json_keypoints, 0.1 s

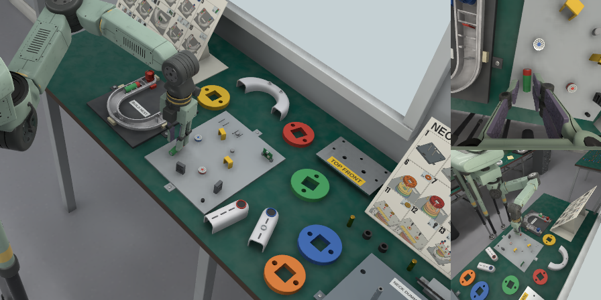R 616 -135 46, 0 0 -100, 28 -96 0, 26. Base. Camera -10 -937 1093, 49 48 -73, 77 -63 10
{"arm": {"points": [615.9, -135.3, 165.9, 609.2, -112.8, 46.0, 622.2, -156.8, 45.8]}, "base": [0.0, 0.0, 0.000]}

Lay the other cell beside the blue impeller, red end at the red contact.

{"arm": {"points": [616.6, -136.5, 162.7, 609.6, -114.7, 42.7, 623.0, -158.6, 42.7]}, "base": [-0.1, 0.2, 0.000]}
